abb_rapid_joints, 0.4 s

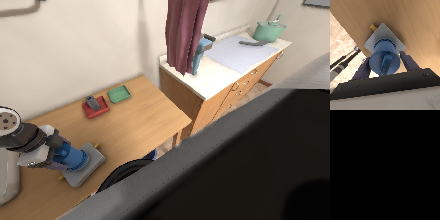R joints -103 104 78 128 72 90 73, 530 214 141, -1 0 -100, 98 -18 -1, 80. Torso joints 617. Base. Camera 234 -39 561, 53 -32 -79, -52 -85 0
MoveAbsJ [-103.1,104.4,78.4,128.4,71.5,90.4,73.5], vmax, fine, tool0;
g_MoveTo 80.2;
Set_torso [616.6];
Set_base [0.0,0.0,0.0];

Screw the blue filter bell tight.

MoveAbsJ [-104.2,108.4,80.1,128.5,69.6,86.1,22.7], vmax, fine, tool0;
